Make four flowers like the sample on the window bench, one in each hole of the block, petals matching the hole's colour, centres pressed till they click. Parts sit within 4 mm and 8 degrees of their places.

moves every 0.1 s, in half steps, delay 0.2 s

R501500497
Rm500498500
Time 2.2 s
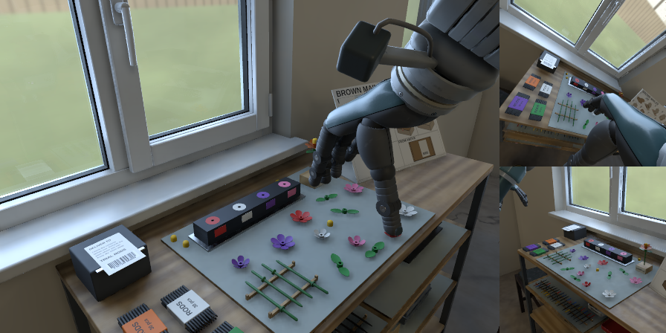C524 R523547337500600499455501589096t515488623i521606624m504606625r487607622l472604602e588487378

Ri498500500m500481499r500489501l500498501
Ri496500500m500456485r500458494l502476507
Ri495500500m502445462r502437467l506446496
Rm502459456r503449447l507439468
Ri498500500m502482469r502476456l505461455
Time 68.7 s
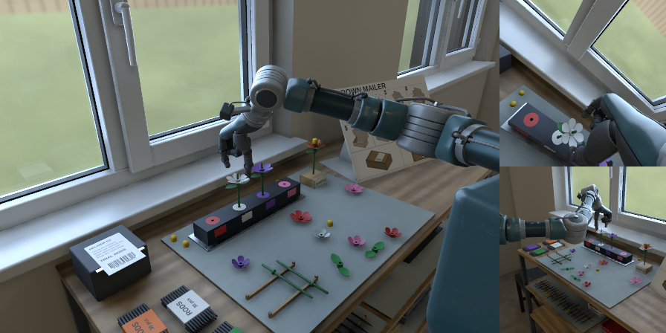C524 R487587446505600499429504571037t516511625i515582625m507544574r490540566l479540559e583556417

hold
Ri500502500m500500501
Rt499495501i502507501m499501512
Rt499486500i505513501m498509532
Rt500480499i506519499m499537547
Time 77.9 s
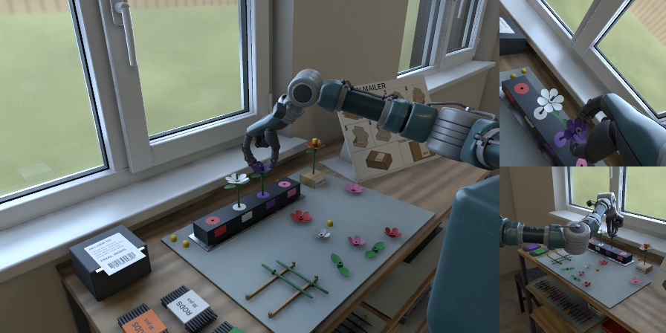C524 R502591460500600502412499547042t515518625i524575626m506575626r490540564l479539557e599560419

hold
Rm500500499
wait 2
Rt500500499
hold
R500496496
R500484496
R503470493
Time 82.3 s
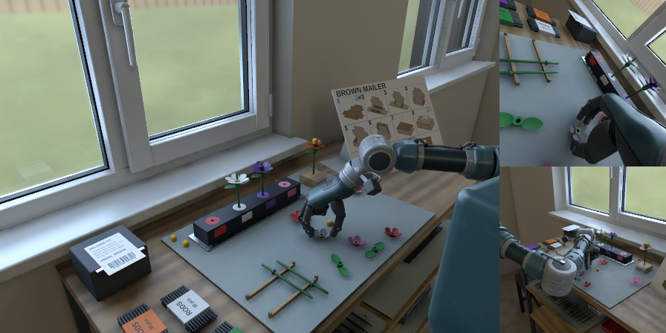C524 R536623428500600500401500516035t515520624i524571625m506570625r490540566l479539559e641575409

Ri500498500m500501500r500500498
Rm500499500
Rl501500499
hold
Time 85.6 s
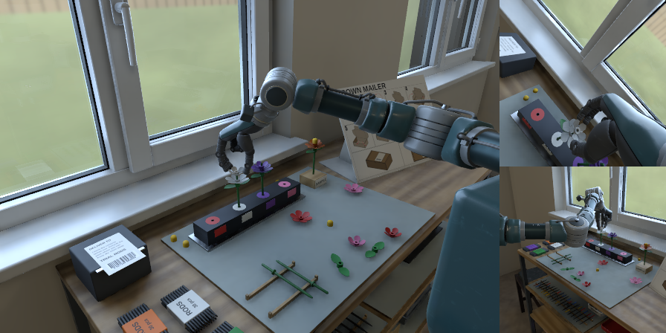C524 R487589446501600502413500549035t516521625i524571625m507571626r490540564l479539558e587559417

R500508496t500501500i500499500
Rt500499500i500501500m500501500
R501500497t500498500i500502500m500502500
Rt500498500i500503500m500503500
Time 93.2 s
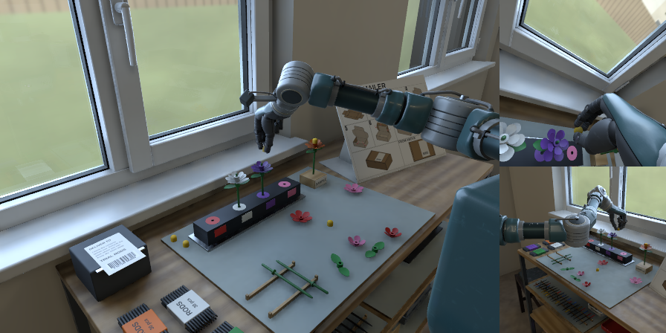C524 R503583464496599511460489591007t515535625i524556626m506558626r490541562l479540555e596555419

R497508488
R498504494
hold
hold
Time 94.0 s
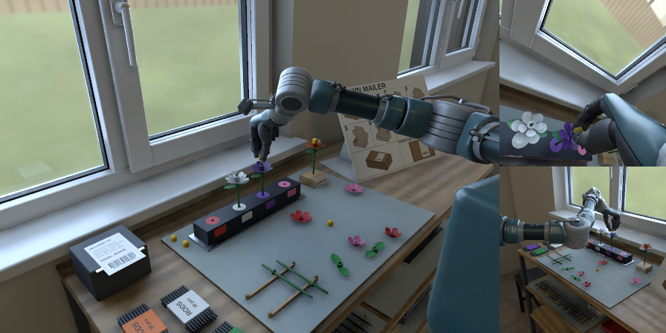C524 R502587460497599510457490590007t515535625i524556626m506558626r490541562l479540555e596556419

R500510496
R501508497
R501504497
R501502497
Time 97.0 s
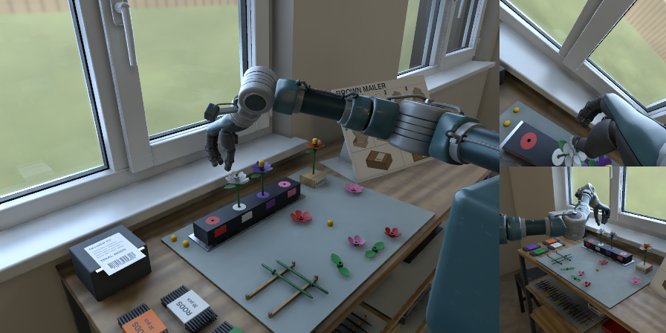C524 R474586443498600506428495569021t515529625i524564626m506565626r490541566l479539560e573555413

R424556452496468498500e437512462
R429566455497468499500e442504461
R440570462497468499500e446506461
R456568471499470498500
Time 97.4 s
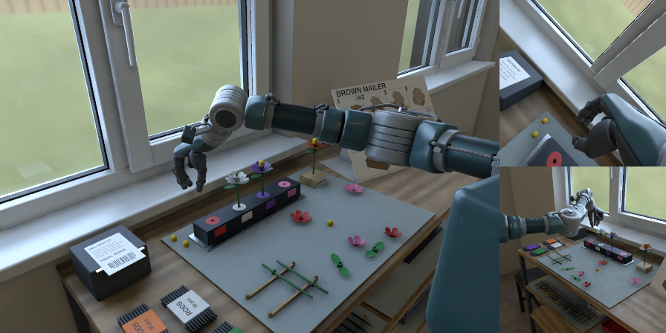C524 R457597433499600503413498550021t515529625i524564626m506565626r490541566l479539560e560557406

R470564479500476500500
R481558486498484501500
R493544493498490501500
R498532497500494500500
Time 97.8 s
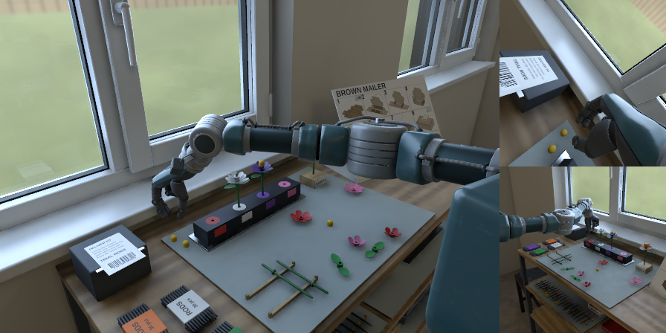C524 R449611428500600502405499532021t515529625i524564626m506565626r490541566l479539560e551562399

R500520496500496500500
R501508497500498500500
hold
hold
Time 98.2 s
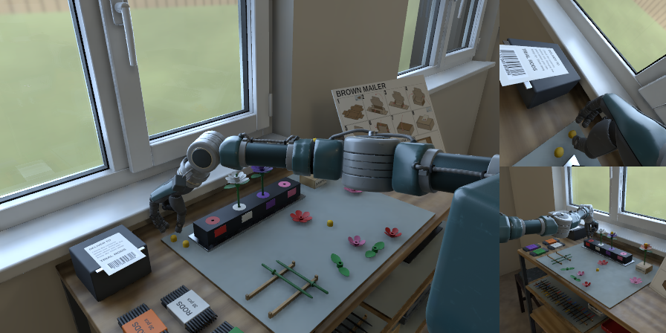C524 R448617428500600501404500528021t515529625i524564626m506565626r490541566l479539560e550564397

hold
hold
hold
R503498498
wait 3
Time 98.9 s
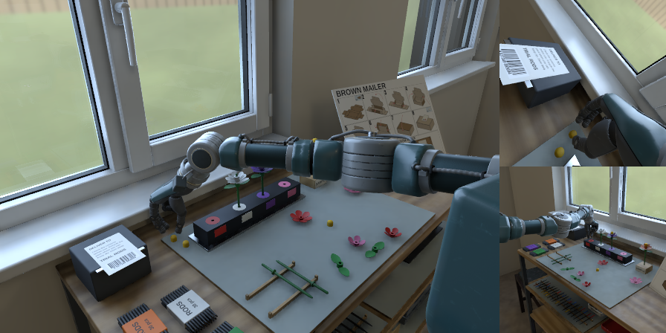C524 R448617428500600501404500528021t515529625i524564626m506565626r490541566l479539560e550564397

R503512498
R505526497
R503530498
R503524498
R502514499
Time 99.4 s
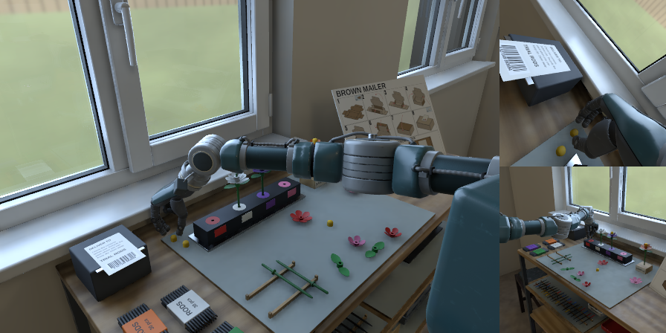C524 R448621428500600501404500528021t515529625i524564626m506565626r490541566l479539560e550566396

hold
R502500496
Rt500505500i499496500m500496500
Rt500507500i499494500m500494500
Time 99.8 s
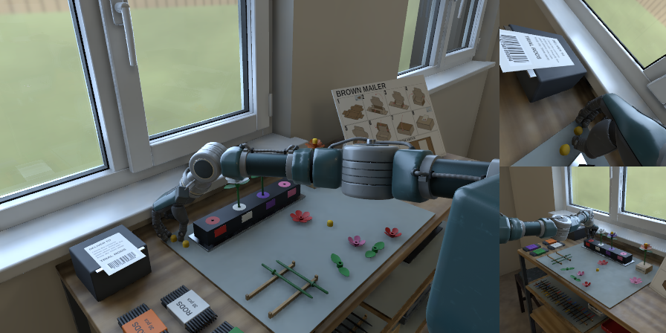C524 R448623428500600501404500528021t515528625i524564626m506565626r490541566l479539560e550567396

Rt500507500i500494500m500494500
Rt500509499i500494500m500494500
Rt500509499i500494500m500494500
Rt500504499i500493500m500494500
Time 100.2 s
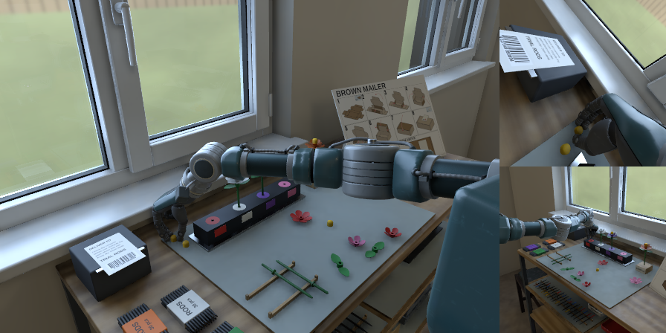C524 R448623428500600501404500528011t515532626i524559626m506559626r490541566l479539560e550567396

Rt501508497i499497498m500498498l500500499
Rt501509497i499498498m500498498r500500498l500500498
Rr500500497l500500497
hold
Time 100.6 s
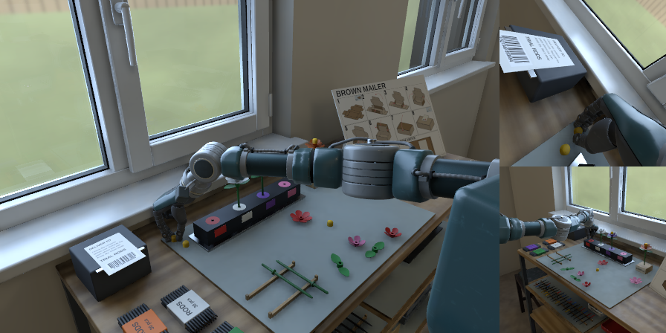C524 R448623428500600501404500528008t515533625i524555626m507556626r490541566l479539559e550567396

Rt501508498r499500497l500500498
hold
hold
R502484499
R504466500500498500500
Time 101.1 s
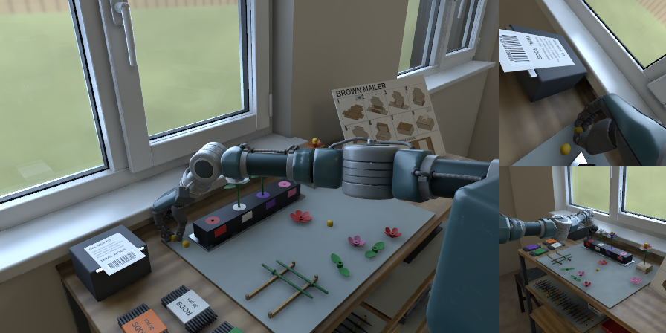C524 R448623428500600501404500528008t515534625i524556626m507557626r490541562l479540556e550567396

R518436505501490502500e521460532
R535414513501482502500e538452544
R554404525500478500500e550448549
R565408527500476500500e558460546
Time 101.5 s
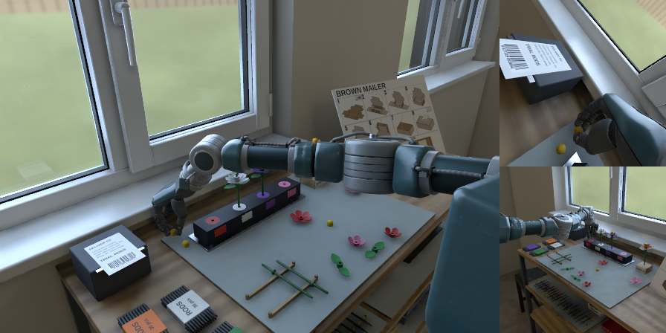C524 R450615429500600502403499524008t515534625i524557626m507557626r490540561l479539556e555561402

R575416532500476500500e564466544
R582424535499476498500e564472537
R586432538499476498500e561478532
R586440538500476500500e561486528
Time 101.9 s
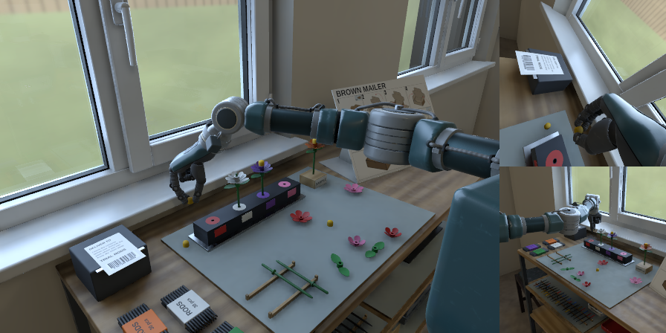C524 R464597435500600502400499508008t515534625i524557626m507557626r490540561l479539556e568553411

R582454535500478500500e553490523
R570470531499482498500e539492516
R549488521499490498500
R528504510499496498500
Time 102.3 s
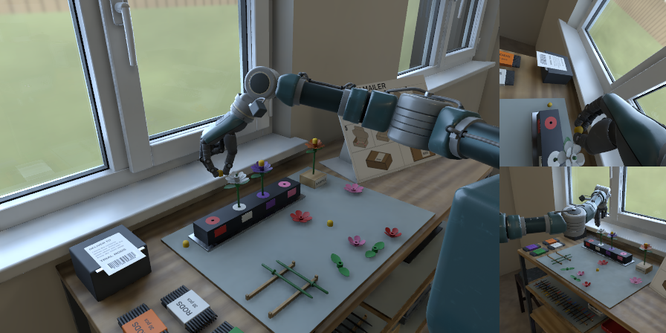C524 R481586443500600502400500492008t515534625i524557626m507557626r490540561l479539556e581550416

hold
R503504498
Rm499496498r500501499l500501499
hold
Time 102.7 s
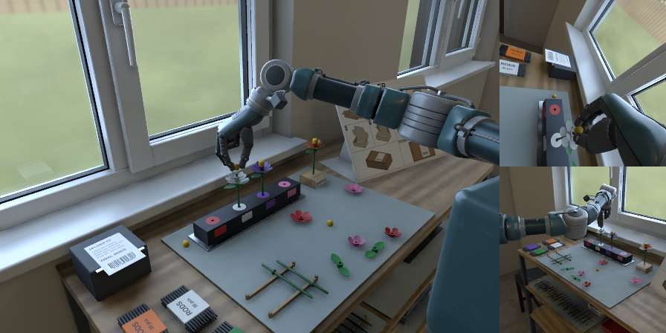C524 R486586446500600501401500488008t515534625i524557626m507557626r490540561l479539556e583551417

hold
hold
R498500497
R496500498
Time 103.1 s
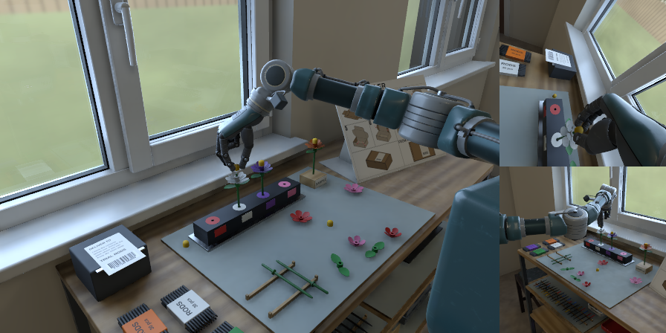C524 R487586446500600501401501488007t515534625i524557626m506557625r490541561l478540555e583551417

hold
hold
R500498496
hold
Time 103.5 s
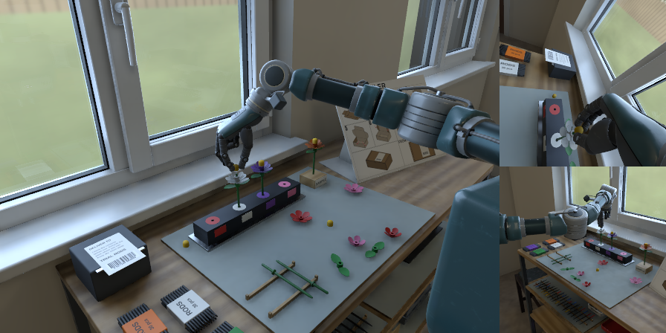C524 R486586446500600501401501488007t515534625i524557626m506557625r490541561l478541555e583551417

R501502497
R502508499501500502500
R502512499
R502512499
R499510498
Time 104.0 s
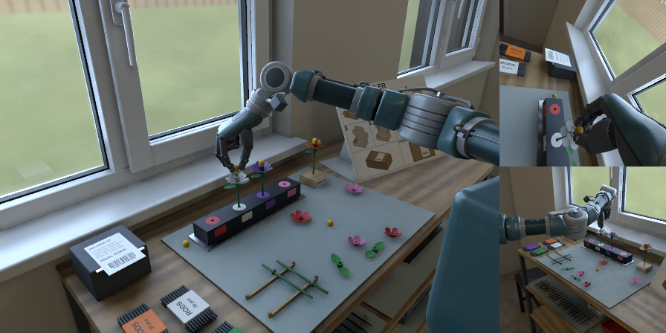C524 R487587446500600501401500488007t515534625i524557626m506557625r490541561l478541555e584552417

R498510497
R500508496
hold
R502500496
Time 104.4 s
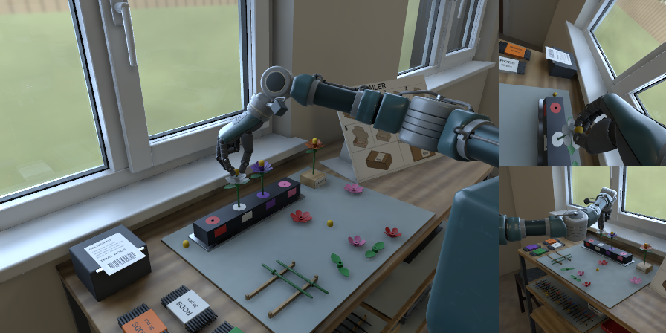C524 R486590446500600501401500488007t515534625i524557626m506557625r490541561l478541555e584553417

R501498494
R503498493
R503498493
R503500493
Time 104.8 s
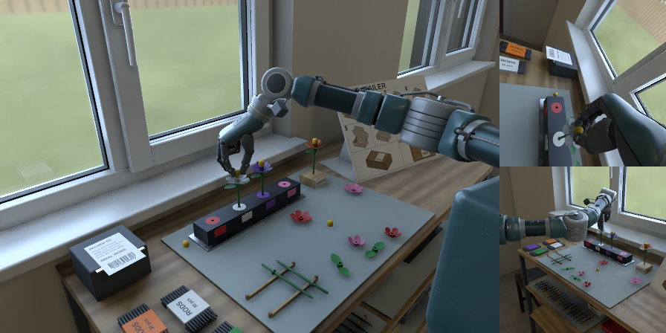C524 R487590446500600501401500488007t515534625i524557626m506557625r490541561l478541555e585554417

Rt500507498i499496499m500497499
hold
hold
Rt500503499i500498499m500498499
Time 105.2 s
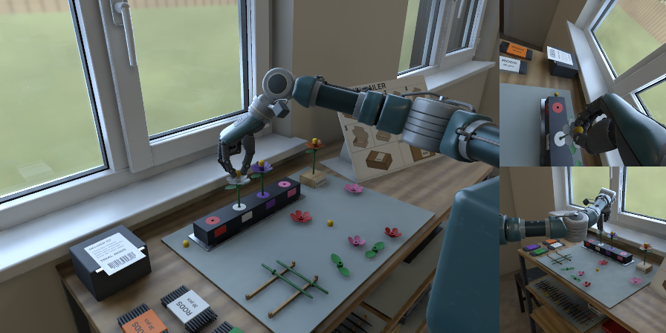C524 R487590445500600501401500488007t515534625i524557626m506557626r490541561l478541555e585554417

Rt501500500i500501500m500499500
Rt500499500m500501500
Rt500499500i500502500m500502500
Rt500498500i500502500m500503500
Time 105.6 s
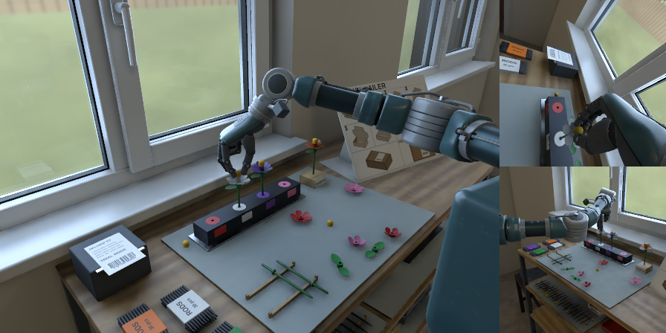C524 R487590445500600501401500488009t515533625i524558626m506557626r490541561l478541555e585554417

Rt500497500i500503500m500503500
Rt500497500i500505500m500504500
Rt500499500i500503500r500500502l500500502
Rr500499503
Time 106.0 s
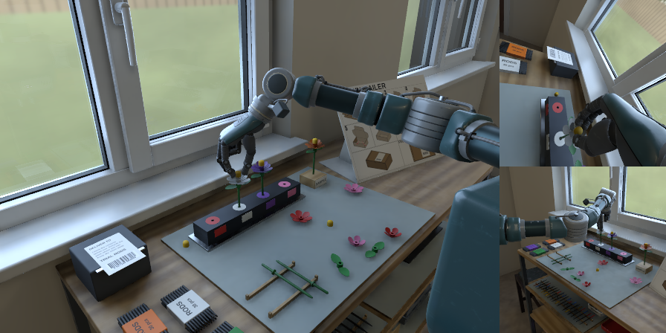C524 R487590445500600501401500488016t515530625i524561626m506561626r490541561l478541555e585554417

Rt500501499r500499504
R501492497l500500502
R501478497r500500502
R500468496
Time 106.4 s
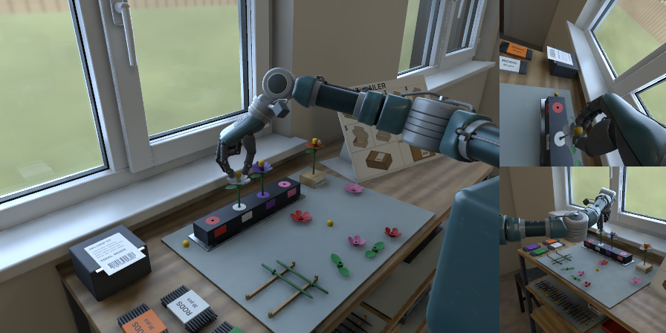C524 R487590445500600501401500488017t515531624i524563626m506563626r490540564l478540557e585554417

R500470496m500499499r500500501l501499501
R498480497
R499490498
Rl501499501
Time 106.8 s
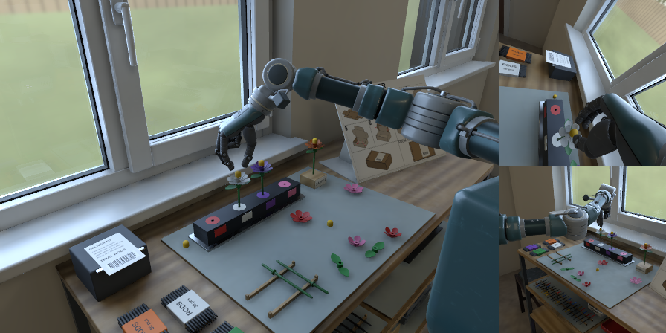C524 R487584445500600501401500488016t515531624i524563626m506562625r490540566l478540559e585551417

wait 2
Rt500499500i500502500
Rt500490502i499513502m500494496
Rt500475502i498528502m499482476
Rt500464500i495535499m500481459
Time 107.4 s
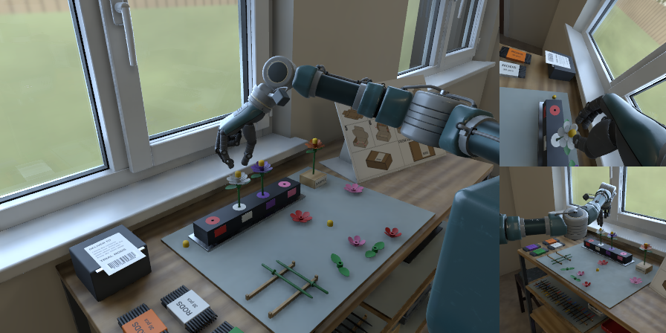C524 R487584445500600501401500488020t515529625i524566626m506561624r490540566l479539560e585551417

Rt500467497i492529496m500491460
Rm501498477
Rm501500491
Ri499502499m500500495
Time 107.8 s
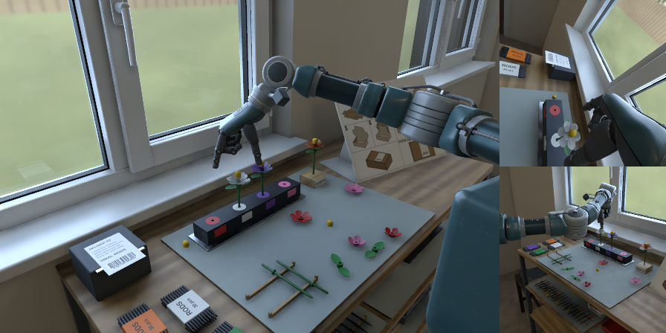C524 R487584445500600501401500488068t515491624i516604625m506543579r490540566l479539560e585551417

hold
R502494492500498500500t500505501i499495501m500501498
R505484485t500511501i499491501
R510482467495492496500t500513501i500489500
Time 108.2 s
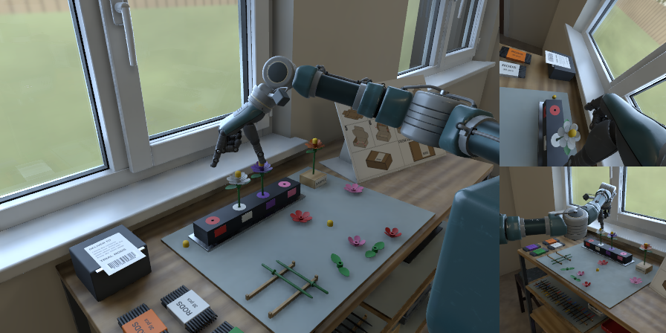C524 R487584445500600501401500488068t515489623i515602625m506543574r490540566l479539560e585551417

R517488441488484493500t500513500e508494502
R523502421482476490500t500512500i500497498
R528514413479474490500t500512500i500495499
R529528412479472490500t500513500i500489500
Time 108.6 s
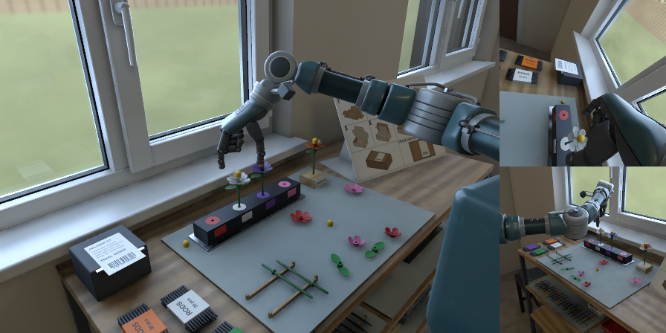C524 R491581435504600494402502478046t515506624i515590625m506543574r490540566l479539560e587550418

R528536413479472490500t500511500i500487500
R525546417478472488500t500509500i500488500
R522556424478472488500t500508500i500488500e491540494
R520564430476472489500t500508500i500488500e487542491
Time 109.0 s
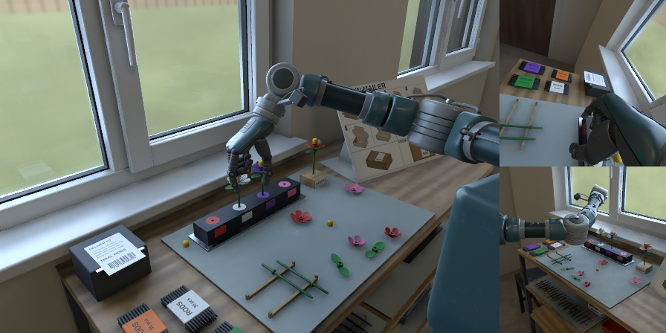C524 R497589417514597481409505459026t515519624i515577625m506543574r490540566l479539560e588557418

R518572439476472489500t500509500i500488500
R514576451479474490500t500508500i500495500
R508574461482476490500t500504500i500496500
R505566475486482493500t500500499
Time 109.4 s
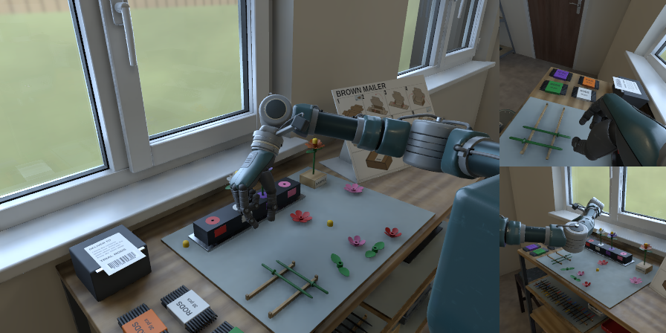C524 R501603404526592469419503441009t515529625i515563626m506543574r490540566l479539560e585567416

R502556484490486495500t501507498i502490498m500500499r500500499l500500499
R502546492492490495500t500502500i500499500m499500500r500500501l500501500
R498534494495494496500t501505499i501495498m500500499r500500499l500500499
R500520496t500498501i499504501m500500501r500500501l500500501
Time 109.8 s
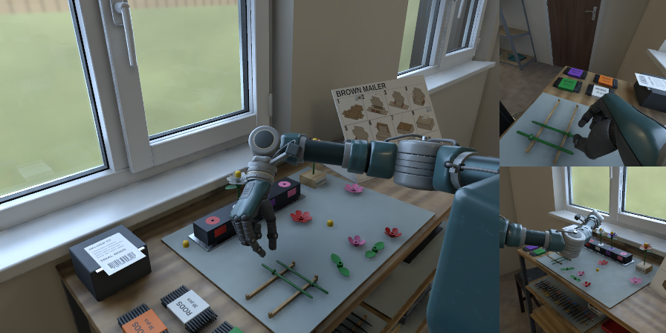C524 R502615400533588465426501432001t515534623i516557625m506543574r490540566l479539559e580574412

R499508498500498500500
hold
hold
R500498496
